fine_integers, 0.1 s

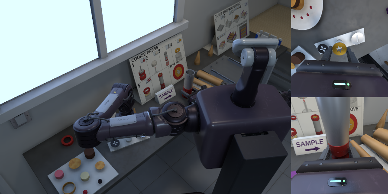R 613 11 42, 88 43 -21, 44 -90 0, 55. L 305 392 79, 0 0 -100, -10 -99 0, 47. Base. Camera -514 390 1136, 71 -8 -70, -11 -99 -1
61313,1088,4248,-21835,-5081,-17679,5479,30546,39154,7940,31331,-1581,58,4692,0,0,0

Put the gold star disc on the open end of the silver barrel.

61299,1070,4263,-21836,-5097,-17694,4300,30710,38884,8075,31364,-1584,124,4110,3,1,2
